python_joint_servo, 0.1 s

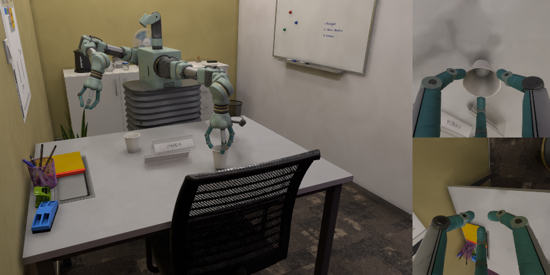R joints 109 -7 -102 93 107 -87 -13, 487 158 169, 42 11 -90, -72 64 -26, 29, tips 0 -23 146, 19 11 146, -20 12 146. L joints 91 105 -88 47 -129 112 -27, 97 833 104, 0 0 -100, 37 93 0, 64, tips 0 40 147, 35 -20 146, -35 -20 147. Torso joints 259. Base. Camera 769 1891 625, -46 -81 -36, -87 50 0
right.servo_j([1.900, -0.117, -1.782, 1.629, 1.861, -1.512, -0.222])
right.gripper.move(0.029)
right.move_thumb(0.000, -0.023, 0.146)
right.move_index(0.019, 0.011, 0.146)
right.move_middle(-0.020, 0.012, 0.146)
left.servo_j([1.585, 1.834, -1.530, 0.819, -2.254, 1.961, -0.464])
left.gripper.move(0.064)
left.move_thumb(0.000, 0.040, 0.147)
left.move_index(0.035, -0.020, 0.146)
left.move_middle(-0.035, -0.020, 0.147)
torso.move(0.259)
base.move(0.000, 0.000, 0.000)

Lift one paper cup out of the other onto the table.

right.gripper.move(0.030)
right.move_thumb(0.000, -0.023, 0.147)
right.move_index(0.019, 0.012, 0.146)
left.servo_j([1.625, 1.836, -1.610, 0.819, -2.205, 1.906, -0.437])
left.gripper.move(0.049)
left.move_thumb(0.000, 0.036, 0.146)
left.move_index(0.030, -0.017, 0.145)
left.move_middle(-0.029, -0.017, 0.146)
